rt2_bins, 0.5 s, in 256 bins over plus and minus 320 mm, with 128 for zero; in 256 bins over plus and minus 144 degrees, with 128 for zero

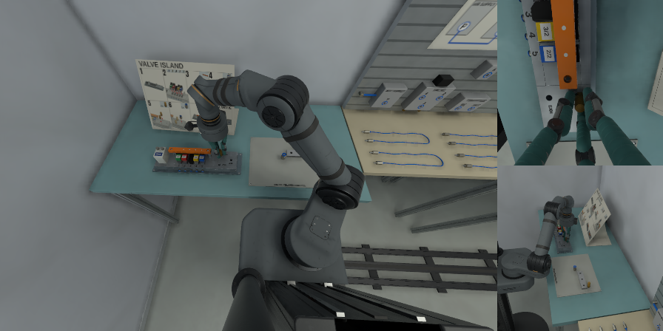R 404 312 44, 0 0 -100, 76 65 0, 17. Base. Camera 6 172 646, 49 2 -87, 4 -100 0

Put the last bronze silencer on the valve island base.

0 128 128 128 128 128 128 191 128 128 128
